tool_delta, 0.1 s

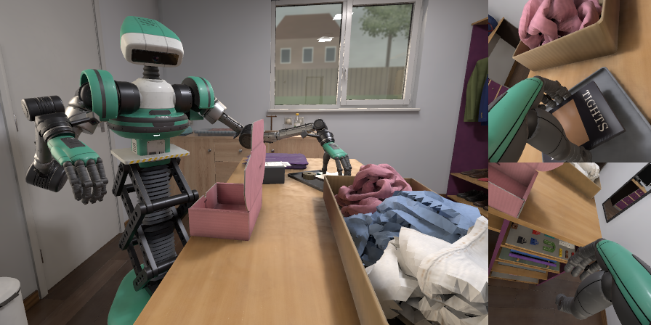R -351 193 570, 1 100 -2, 88 -2 -47, 36, tips 14 21 124, 21 72 125, 4 73 125, -12 73 122, -27 75 109. L 362 286 1048, 1 100 -2, -40 2 91, 84, tips 16 5 124, 21 -94 126, 4 -95 125, -13 -94 121, -28 -92 108. Base. Camera 1131, 0 21 98, 100 1 0

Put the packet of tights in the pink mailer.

R500500500500500500501t500500500i500501500m500501500r500501500l500500500 L516506460499500501486t500483502i500508501m500505500r500503501l500500500
